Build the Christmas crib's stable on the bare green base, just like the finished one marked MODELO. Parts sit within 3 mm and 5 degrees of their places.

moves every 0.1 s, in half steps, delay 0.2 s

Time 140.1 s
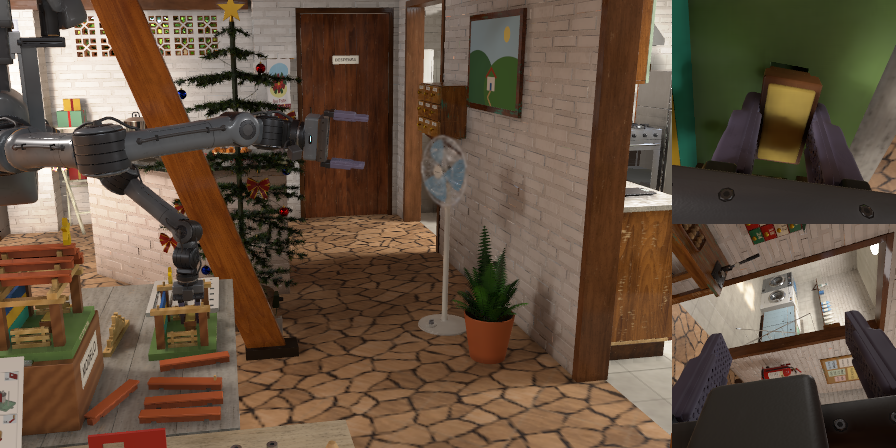C515 R516556618599510490508401488094e389552570 L379717754500600500598500517037e325602776

L500510500
L500510500
L499510501
L500510500
L500508500
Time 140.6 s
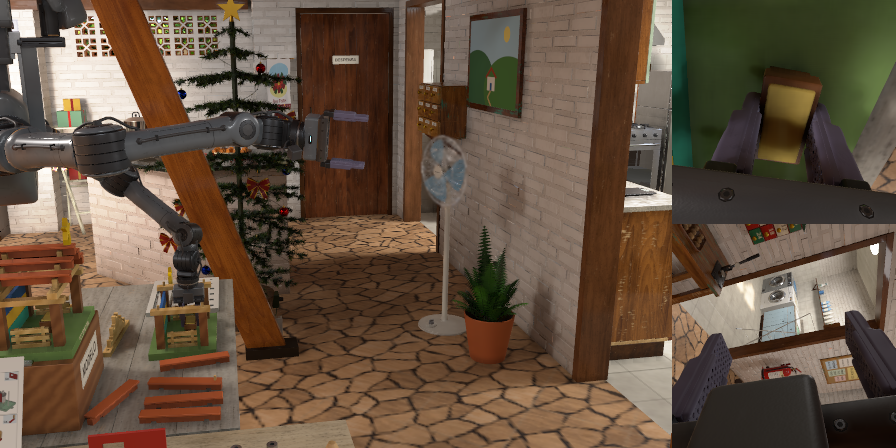C515 R516556618599510490508401488094e389552570 L379720754500600500598500518037e325603775

hold
L500502500
hold
hold
L500500500
hold
hold
hold
L500500500500500500513
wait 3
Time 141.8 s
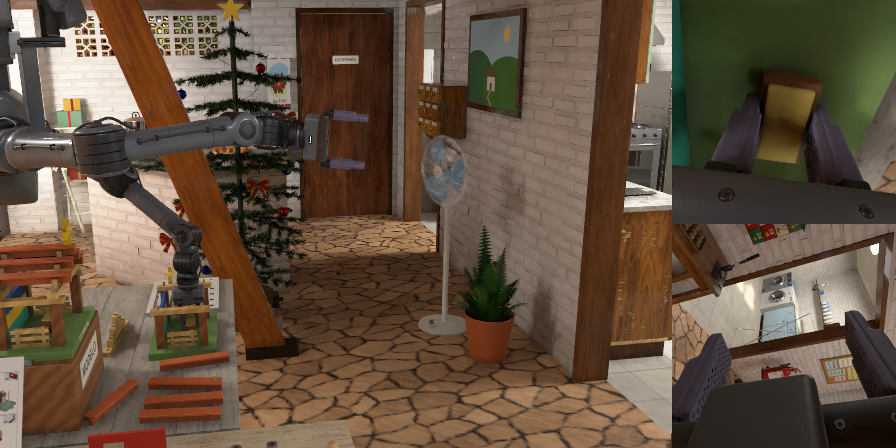C515 R516556618599510490508401488094e389552570 L379721754500600500598500518037e325604774

L500486500
L497454500
L493424501
L483408502
L470408500500502500500
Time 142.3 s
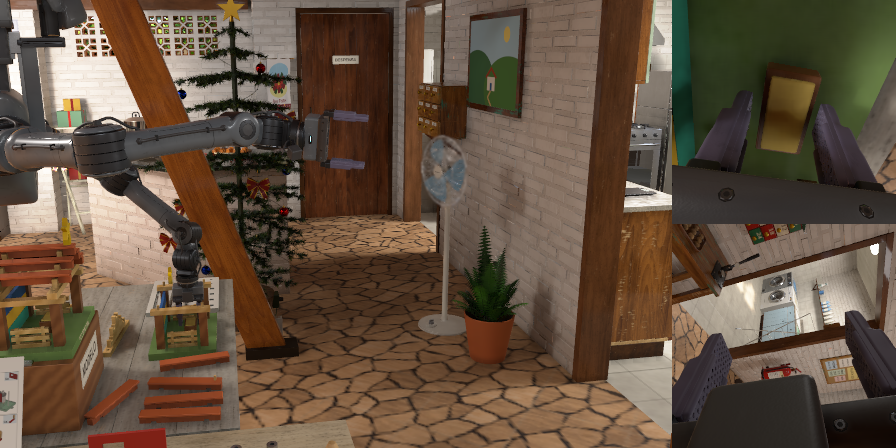C515 R516556618599510490508401489094e389552570 L379716754500600500598500518050e325602777

L452414498500504500500
L434428495499504501478e460462555
L418448496500504503500
L407472495500504503500
L398494492499504501500
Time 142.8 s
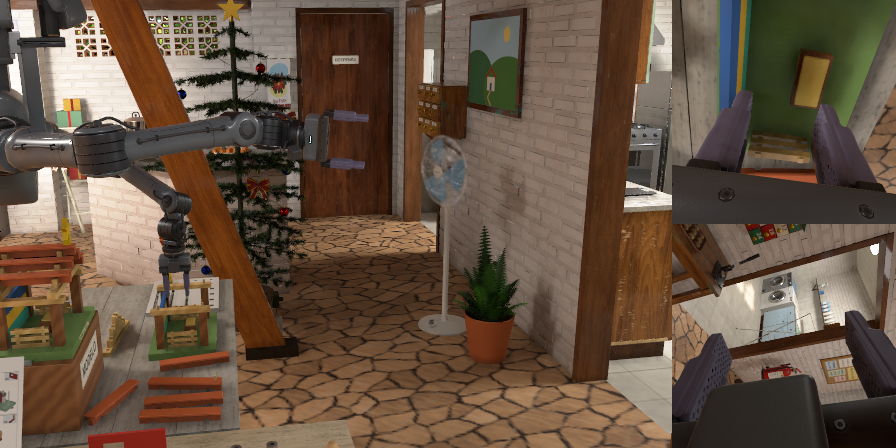C515 R516556618599510490508401488094e389552570 L368692754501600500599499516050e315590794

L395508495500504500500
L398514495500504500500
L398518495
L400518494499504501500
L408526494e445502514
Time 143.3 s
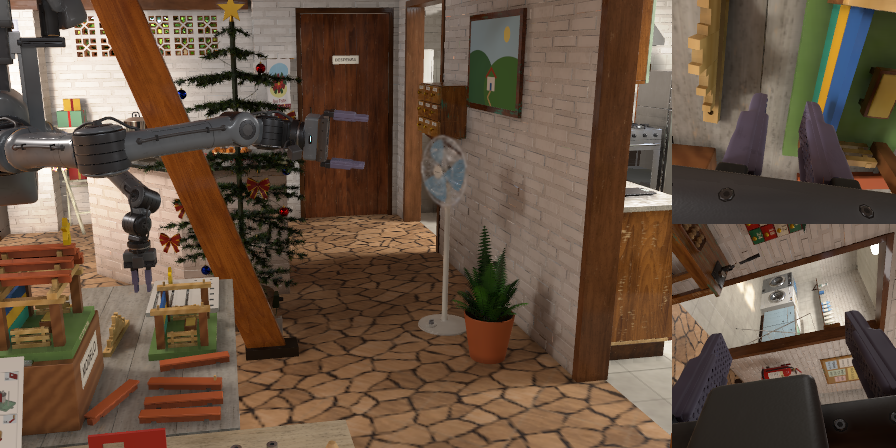C515 R516556618599510490508401488094e389552570 L341690752501600500599499512028e298589804

L432542497500504500500
L459546499
L483528499
hold
hold
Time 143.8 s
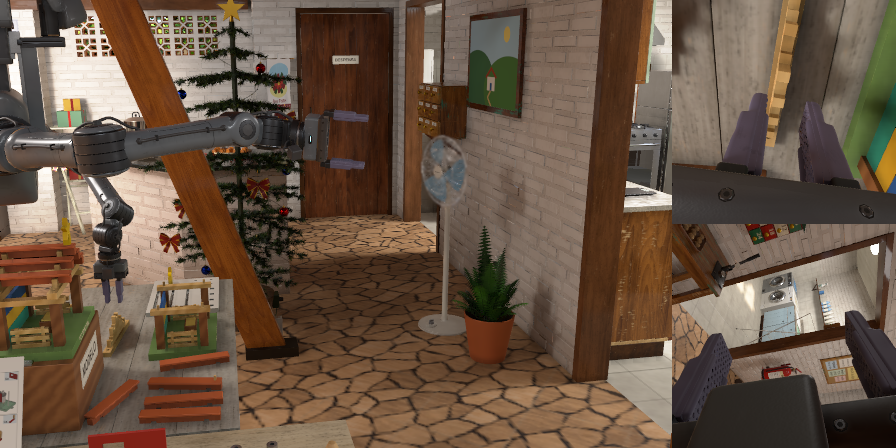C515 R516556618599510490508401488094e389552570 L320699751500600500600500509028e285592807

hold
L500538500
L501572499
L500570497
L501548501
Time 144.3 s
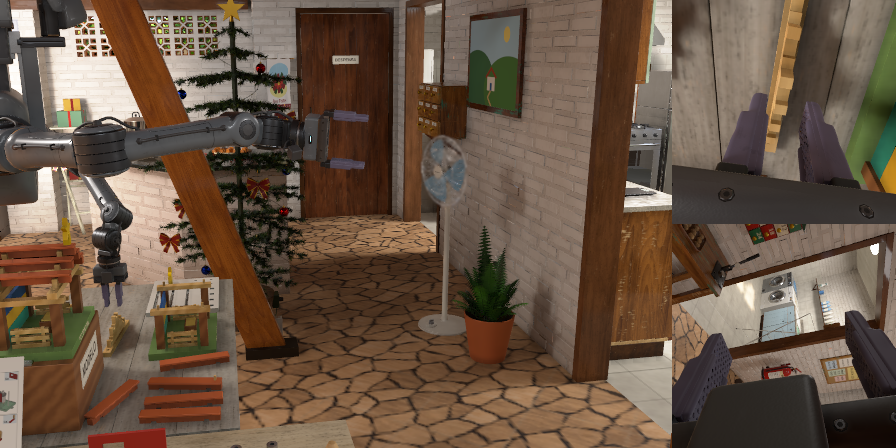C515 R516556618599510490508401488094e389552570 L320703752500600500600500509028e285594806

L500524503
L500508500
hold
L501500499500500500472
L500500500
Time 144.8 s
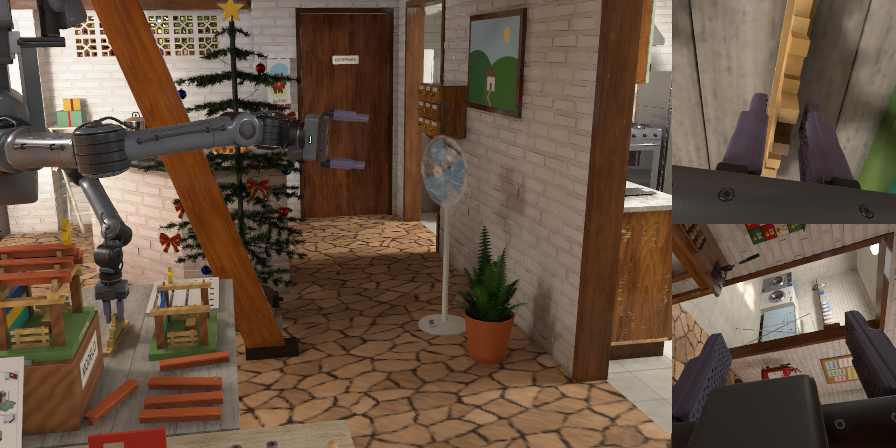C515 R516556618599510490508401488094e389552570 L320715751500600500600500509028e286599802

hold
hold
hold
hold
hold
hold
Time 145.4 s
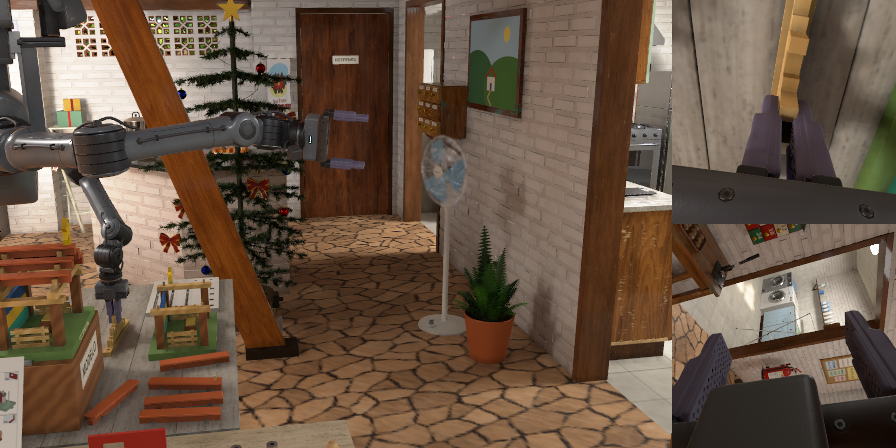C515 R516556618599510490508401488094e389552570 L320715751500600500600500509012e286599802

L501478499
L504450499e502474514
L511428503
L520414501500498500500
L533412497500496500500
L545418499501494501500
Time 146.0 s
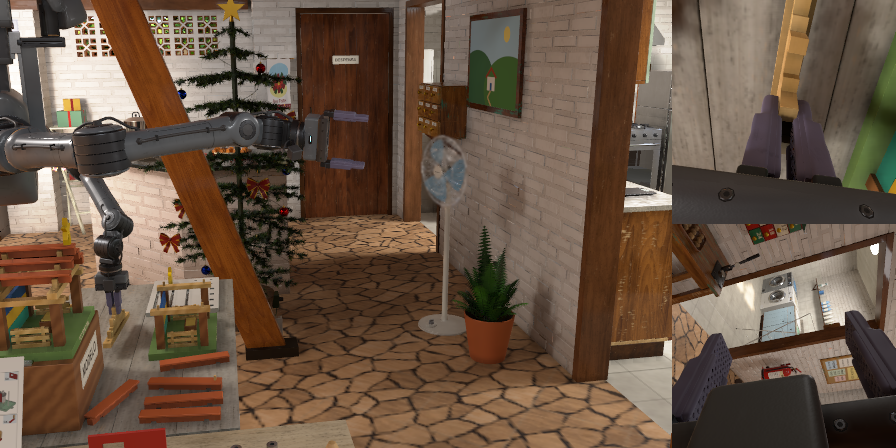C515 R516556618599510490508401488094e389552570 L321705751500600500600500509012e286595805

L557426500
L567432499500496500500e551470497
L574440498500496500500e558468493
L578444497499496501500e567456488
L581448497499496501500e573442485
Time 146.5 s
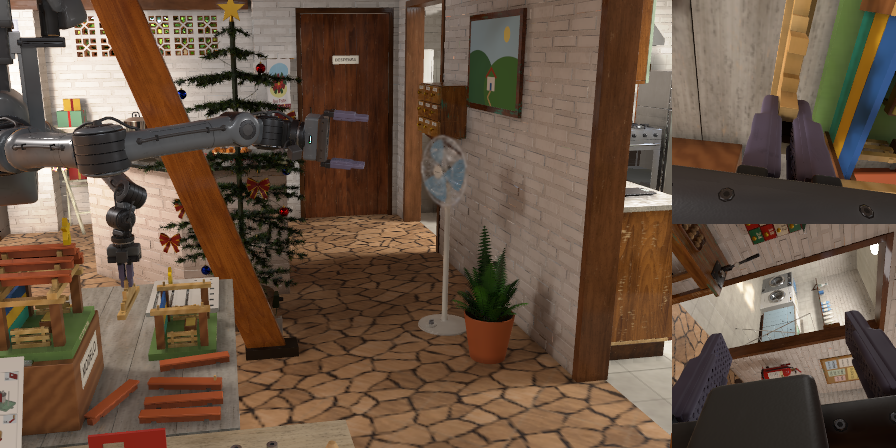C515 R516556618599510490508401489094e389552570 L334683751501600500599499513012e294586807

L578454500500496500500e567442482
L564474499500496500500e555456480
L548496500501496499500e538480482
L524508500
L506508500500500500500
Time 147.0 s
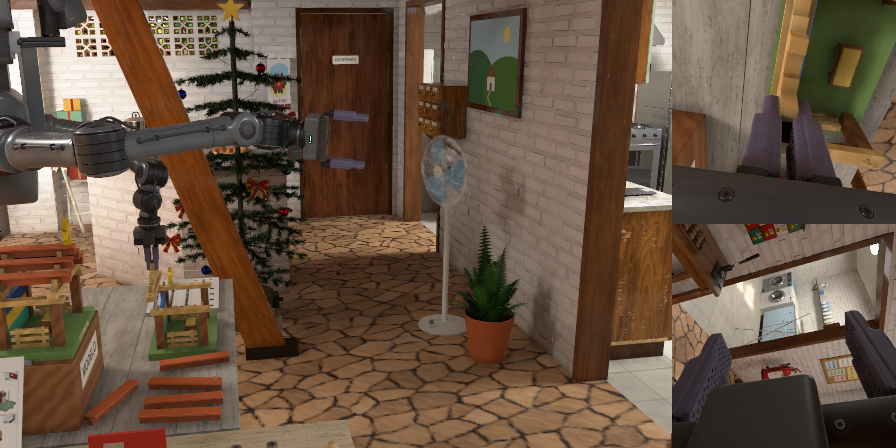C515 R516556618599509490508401488094e389552570 L355670751500600500599500517012e312573802

L500506500
hold
hold
hold
L500502500
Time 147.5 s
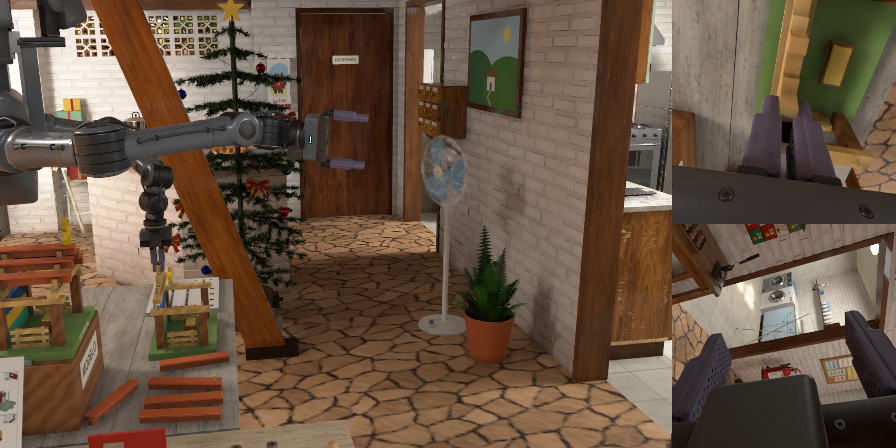C515 R516556618599510490508401488094e389552570 L358672750500600500598500518012e314573801

L501506499
L501508499
L500508500
L500510500
L500510500
L500508500
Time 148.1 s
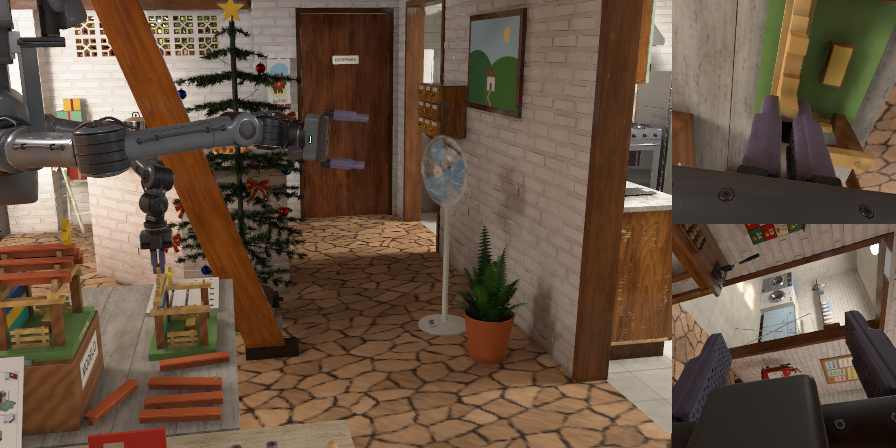C515 R516556618599510490508401488094e389552570 L358674750500600500598500518012e315574800

L500508500
L500508500
L500508500
L501508501
L501508501
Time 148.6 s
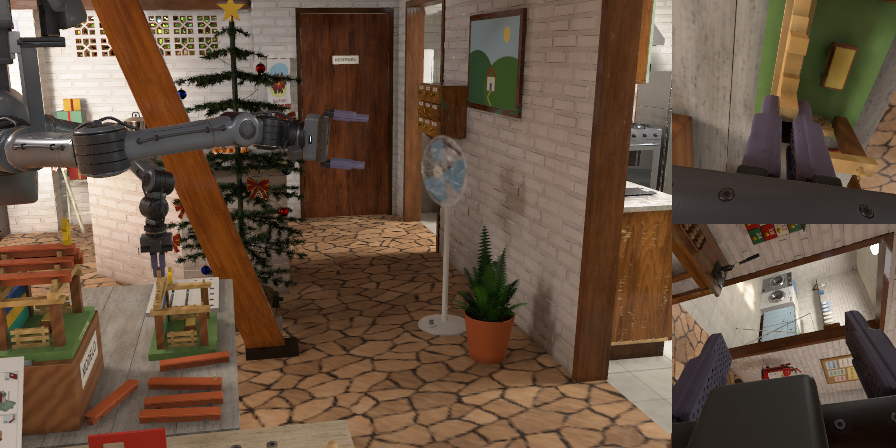C515 R516556618599510490508401488094e389552570 L358677750500600500598500518012e315576800

L500506500
L500504500
hold
hold
L500502500500500500513
hold
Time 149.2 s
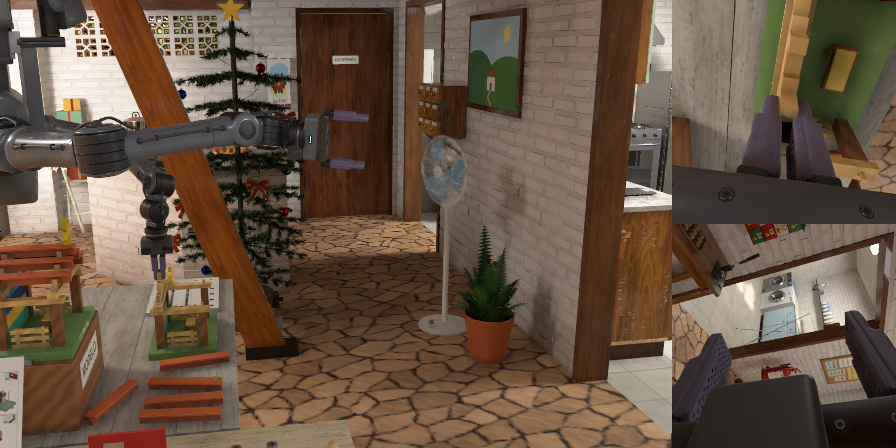C515 R516556618599510490508401488094e389552570 L358678750500600500598500518012e315577800

hold
hold
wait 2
L500486500
L500454500
L491436508
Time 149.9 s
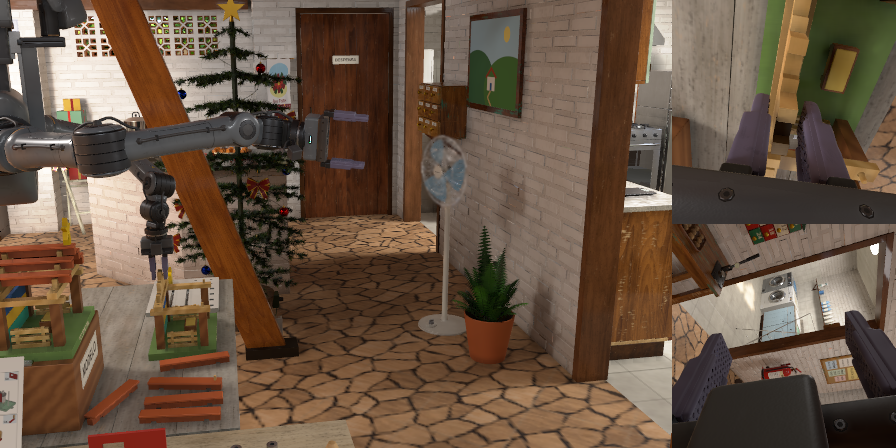C515 R516556618599510490508401488094e389552570 L358679750500600500598500518025e315577799

L470448524500502500500
L450476540500504500503
L439512552500504500500e432494535
L435536556500504500500e428502530
L432544556499504501500e424508526
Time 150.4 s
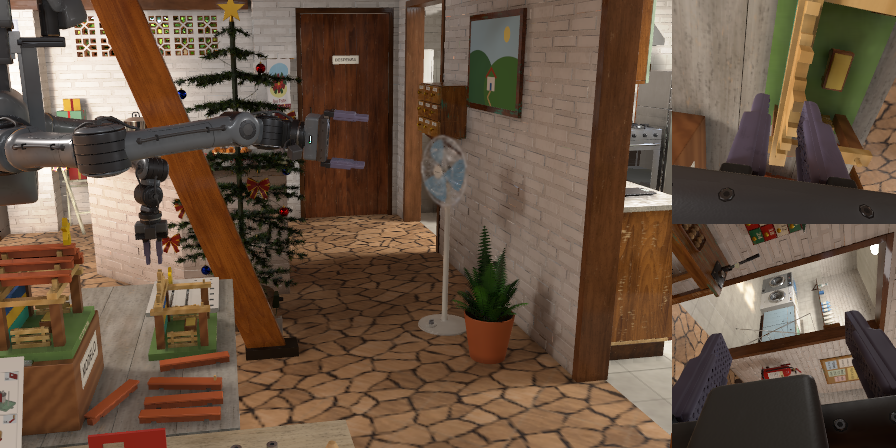C515 R516556618599510490508401488094e389552570 L352667755500600500599500516025e307570806

L432544556500504500500e420506524
L431544557500504500500
L431544557500504500500
L433542558500504500500
L432542556500504500500
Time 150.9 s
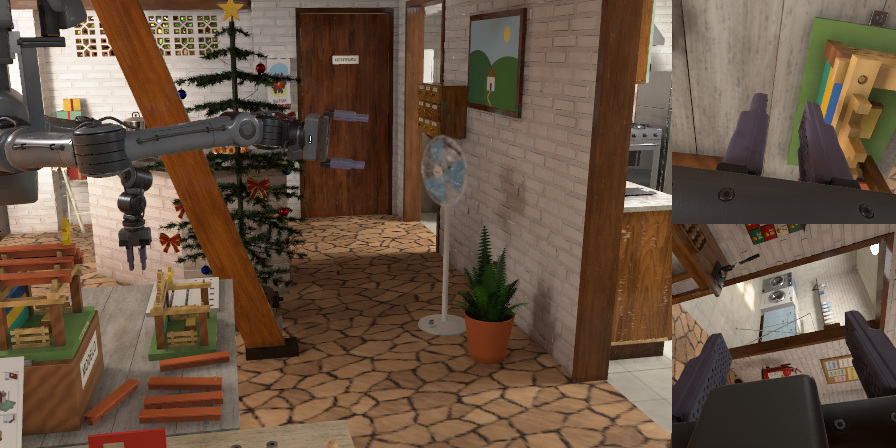C515 R516556618599510490508401488094e389552570 L334678771500600500599500512028e285572813

L434542555500504500500
L432544556500504500500
L433544558501504499500
L435542556501504499500
L441536548500504500500
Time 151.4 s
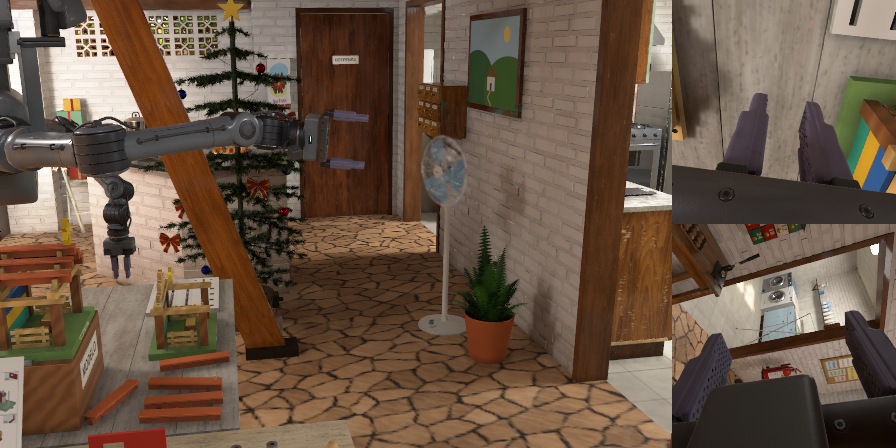C515 R516556618599510490508401488094e389552570 L315690787500600500600500508028e265572814

L456528537
L478514520
hold
hold
hold
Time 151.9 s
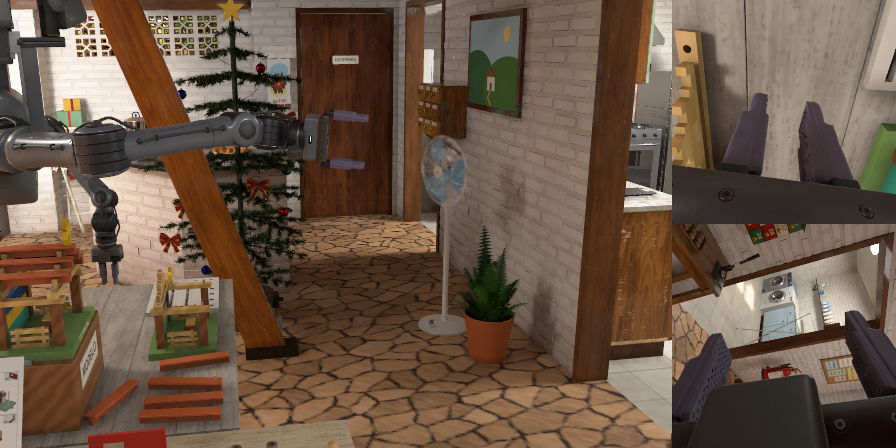C515 R516556618599510490508401488094e389552570 L301699799500600500600500506028e256571814

hold
B498499501
B490493504
B477483510
B466475514
B459470517
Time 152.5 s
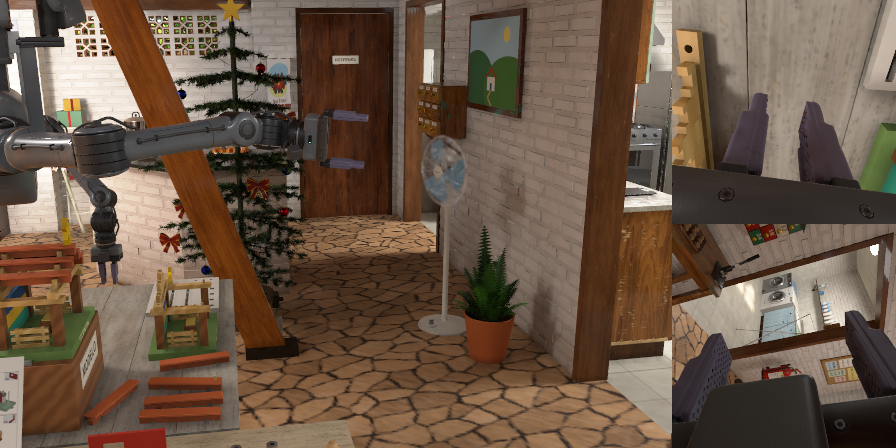C515 R516556618599509491508401488094e388552569 L300699798500600500600500506028e254571812

B458470518
B463473516
B472479512
B484488507
hold
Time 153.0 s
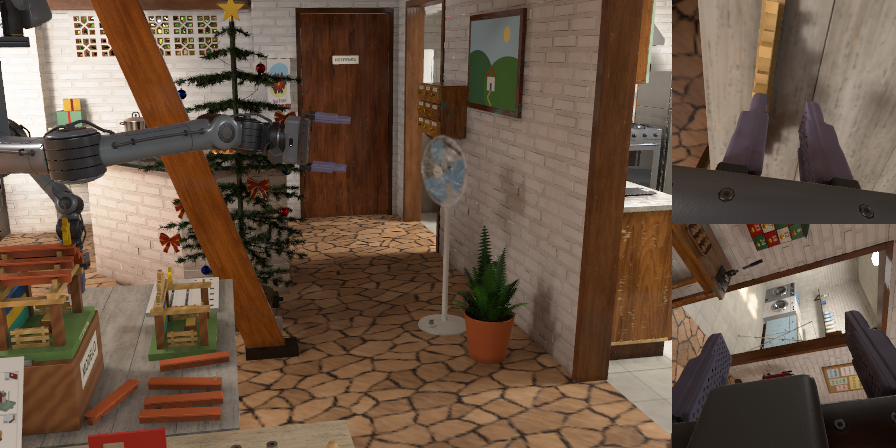C515 R505556609599510497509401489094e381552553 L279699775500600500599500513028e233571787

hold
hold
hold
hold
hold
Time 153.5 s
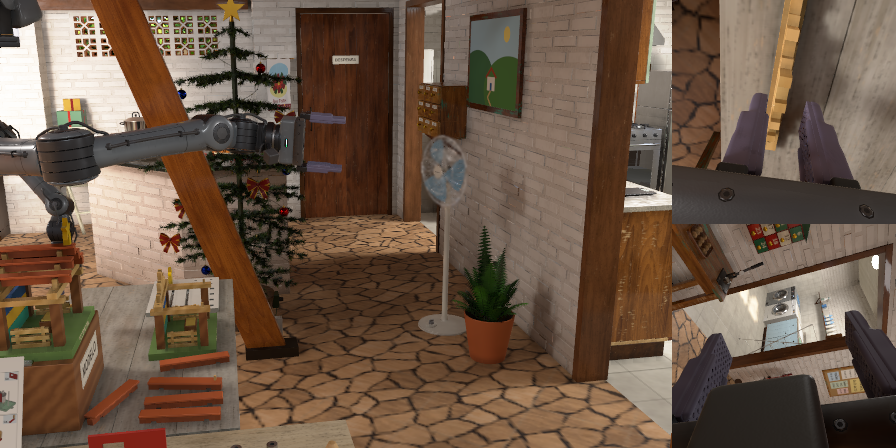C515 R504556608600510498509401489094e380552550 L276699771500600500599500514028e229571782

L500540497
L500578497
L501576494
L500552500
L498526501
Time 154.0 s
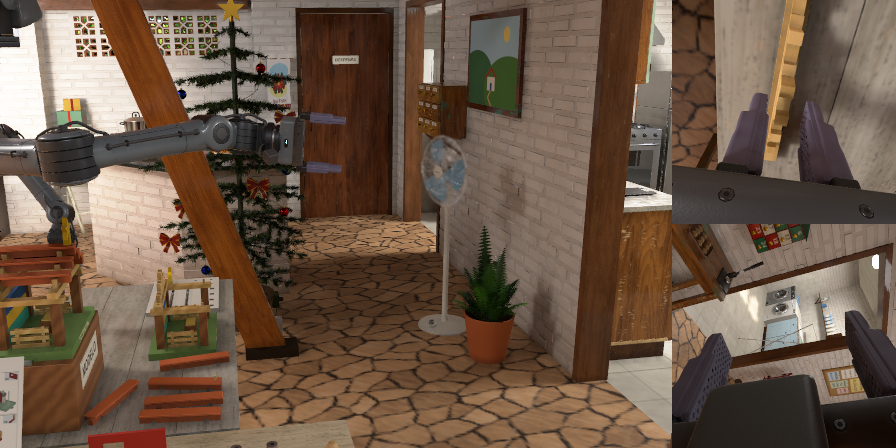C515 R504556607600510498509401489094e380552550 L276708770500600500599500514028e234576782

hold
hold
L500500500500500500472
hold
L500500500
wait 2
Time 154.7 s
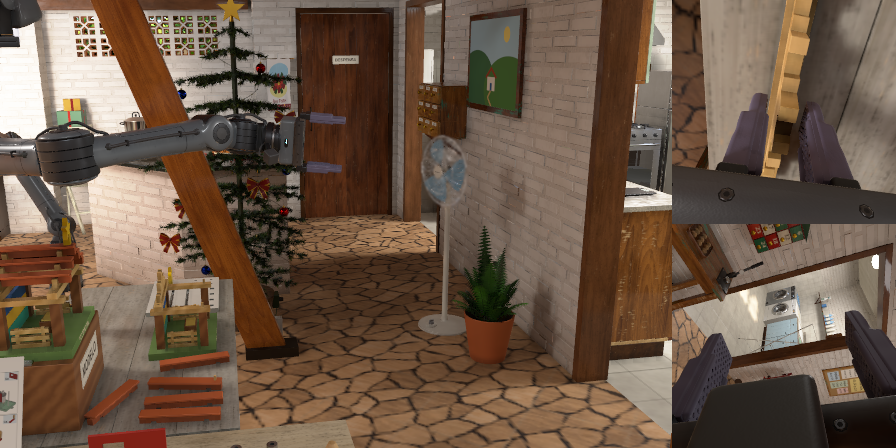C515 R504556607600510498509401489094e380552550 L276715770500600500599500514028e238581781

hold
hold
hold
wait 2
L501474502
L502446503
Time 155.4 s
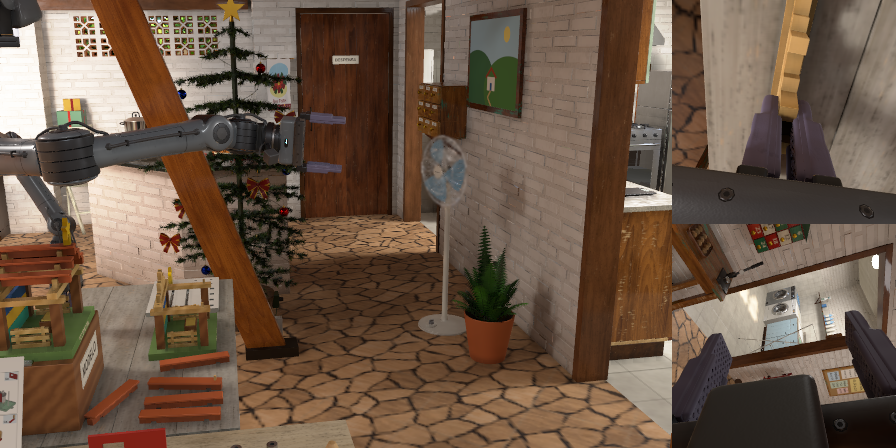C515 R504556607600510498509401489094e380552550 L276715770500600500599500514012e238581782

L505424509500496500500
L509410511500494500500
L515406519500494500500
L521410527500494500500
L527414535498494501500
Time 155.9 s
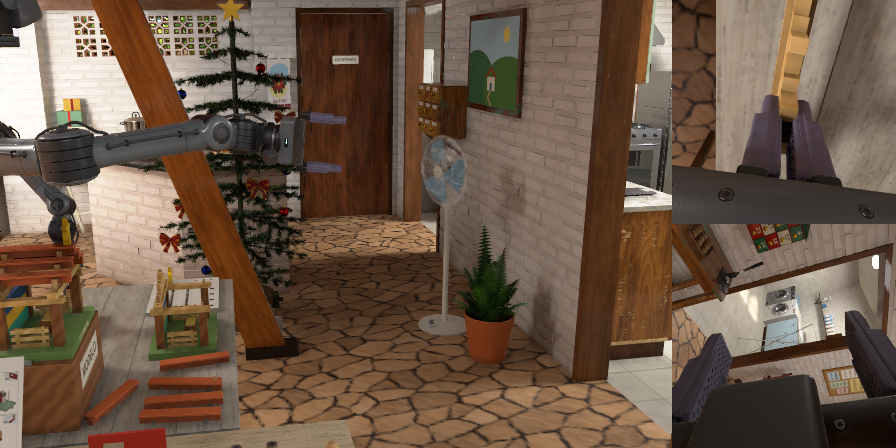C515 R504556607600510498509401489094e380552550 L277696772500600500599500517012e229572782

L530418542498494501500
L537424548500494500500
L540430552500492500500
L544436557500492500500
L546440560501494502500e531486511
